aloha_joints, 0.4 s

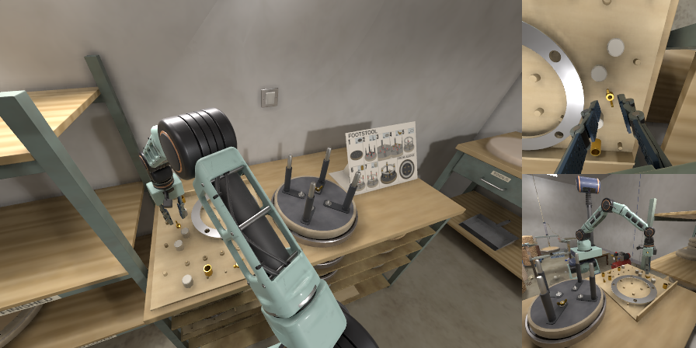R joints -23 46 2 79 -2 49 4, 592 258 77, 9 4 -99, -38 93 0, 35. Torso joints 350. Base. Camera 2 108 679, 75 -25 -61, -31 -95 0
[-0.405, 0.807, 0.039, 1.375, -0.037, 0.858, 0.067, 0.25, 0.350, 0.000, 0.000, 0.000]

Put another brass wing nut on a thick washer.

[-0.411, 0.815, 0.045, 1.364, -0.039, 0.858, 0.059, 0.25, 0.350, 0.000, 0.000, 0.000]
